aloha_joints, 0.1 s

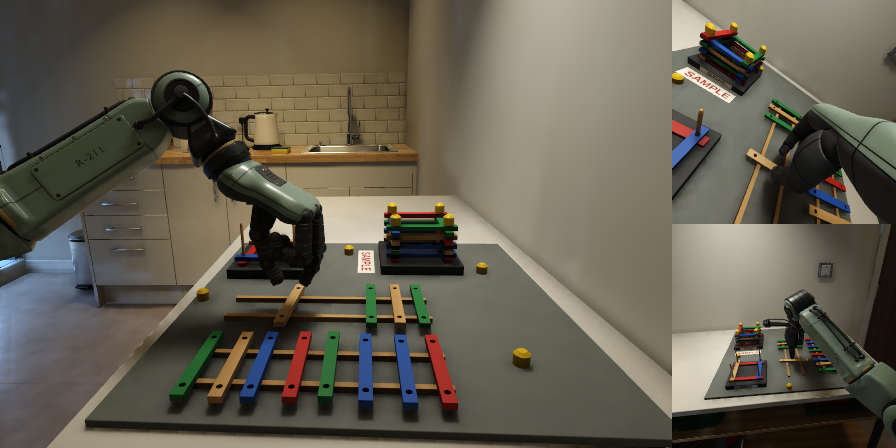R joints -29 6 114 -23 -90 34, 552 182 64, 0 0 -100, 98 -20 0, 9, tips 19 36 148, 21 77 150, 8 53 90, -14 49 80. Torso joints 690. Base. Camera 605 -366 284, 2 96 -26, 100 -3 -2
[-0.498, 0.105, 1.993, -0.402, -1.572, 0.595, 0.08, 0.019, 0.036, 0.148, 0.021, 0.077, 0.150, 0.008, 0.053, 0.090, -0.014, 0.049, 0.080, 0.690, 0.000, 0.000, 0.000]

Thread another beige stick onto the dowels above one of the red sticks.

[-0.497, 0.096, 1.968, -0.401, -1.539, 0.606, 0.08, 0.020, 0.037, 0.148, 0.021, 0.077, 0.150, 0.008, 0.053, 0.090, -0.014, 0.049, 0.079, 0.690, 0.000, 0.000, 0.000]
